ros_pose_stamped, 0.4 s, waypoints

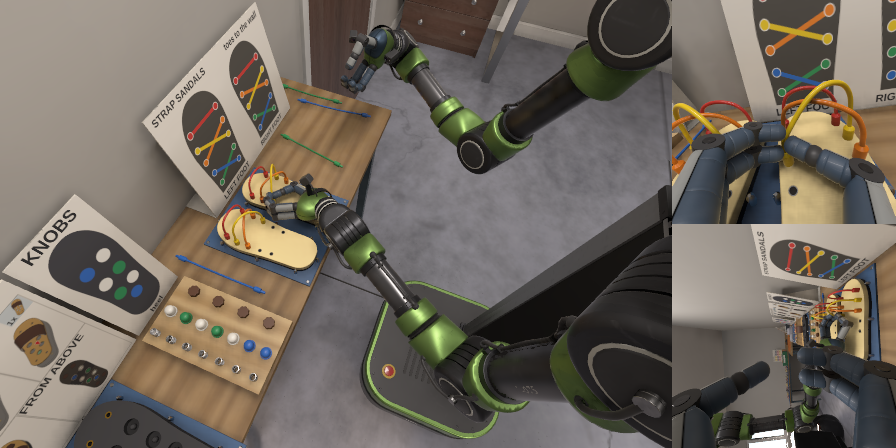R 514 -267 1071, 32 95 -8, 3 -10 -99, 26, tips 0 -22 129, 12 21 131, -12 22 130. L 607 -23 877, 97 6 -22, 0 -96 -26, 0, tips 0 9 130, 12 -7 131, -12 -7 131. Base. Camera 304 363 1586, 16 -46 -87, -93 -37 3
right_pose: {position: {x: 0.5140, y: -0.2671, z: 1.0711}, orientation: {x: -0.729, y: 0.096, z: -0.129, w: 0.665}}
right_gripper: {position: 0.0265}
right_thumb: {thumb_x: 0.0000, thumb_y: -0.0222, thumb_z: 0.1294}
right_index: {index_x: 0.0115, index_y: 0.0212, index_z: 0.1306}
right_middle: {middle_x: -0.0115, middle_y: 0.0215, middle_z: 0.1304}
left_pose: {position: {x: 0.6069, y: -0.0228, z: 0.8767}, orientation: {x: -0.778, y: 0.081, z: -0.614, w: 0.104}}
left_gripper: {position: 0.0000}
left_thumb: {thumb_x: 0.0000, thumb_y: 0.0088, thumb_z: 0.1297}
left_index: {index_x: 0.0115, index_y: -0.0068, index_z: 0.1312}
left_middle: {middle_x: -0.0115, middle_y: -0.0065, middle_z: 0.1307}
base: {forward: 0.0000, left: 0.0000, turn_left: 0.000}

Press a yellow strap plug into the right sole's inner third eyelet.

right_pose: {position: {x: 0.5150, y: -0.2676, z: 1.0706}, orientation: {x: -0.729, y: 0.096, z: -0.129, w: 0.665}}
right_gripper: {position: 0.0332}
right_thumb: {thumb_x: 0.0000, thumb_y: -0.0302, thumb_z: 0.1359}
right_index: {index_x: 0.0115, index_y: 0.0287, index_z: 0.1371}
right_middle: {middle_x: -0.0115, middle_y: 0.0290, middle_z: 0.1369}
left_pose: {position: {x: 0.6064, y: -0.0224, z: 0.8659}, orientation: {x: -0.780, y: 0.082, z: -0.611, w: 0.105}}
left_gripper: {position: 0.0004}
left_thumb: {thumb_x: 0.0000, thumb_y: -0.0002, thumb_z: 0.1241}
left_index: {index_x: 0.0115, index_y: 0.0013, index_z: 0.1262}
left_middle: {middle_x: -0.0115, middle_y: 0.0012, middle_z: 0.1269}
base: {forward: 0.0000, left: -0.0003, turn_left: 0.000}
